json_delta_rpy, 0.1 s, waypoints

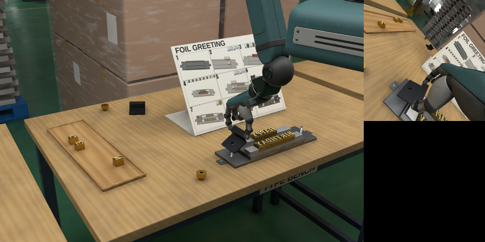R 381 -76 940, -1 -6 -100, 98 -18 0, 35, tips 15 13 125, 15 80 126, 6 45 63. Base. Camera -173 787 1450, 60 -67 -43, -74 -67 1

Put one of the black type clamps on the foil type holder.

{"arm": {"position": {"x": 0.3, "y": 5.6, "z": -12.0}, "rotation": {"roll": 1.8, "pitch": -0.5, "yaw": -1.8}, "grip": 0.21, "thumb": {"thumb_x": 2.2, "thumb_y": 25.2, "thumb_z": -4.1}, "index": {"index_x": 2.6, "index_y": -24.1, "index_z": -4.5}, "middle": {"middle_x": 0.0, "middle_y": 0.0, "middle_z": -0.1}}, "base": {"forward": -1.1, "left": 0.0, "turn_left": 0.0}}
